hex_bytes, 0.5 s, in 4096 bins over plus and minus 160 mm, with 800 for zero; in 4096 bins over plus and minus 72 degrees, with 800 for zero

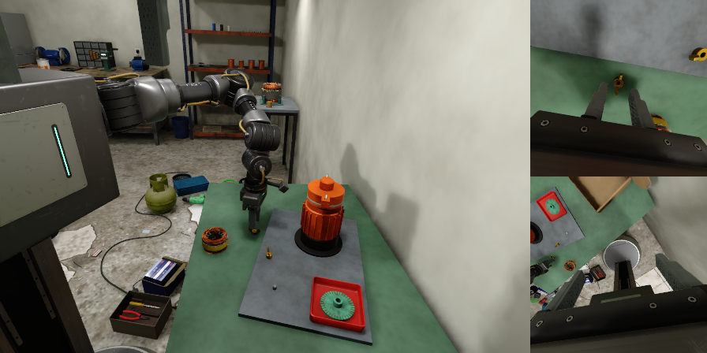R -119 18 217, 0 100 0, -39 0 -92, 110. L -12 543 748, -1 100 0, -26 0 -97, 34. Base. Camera 1372, 2 45 89, 100 -4 0

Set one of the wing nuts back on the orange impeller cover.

8008008008008008000007FF7FB8D98017FF80EB14800800800
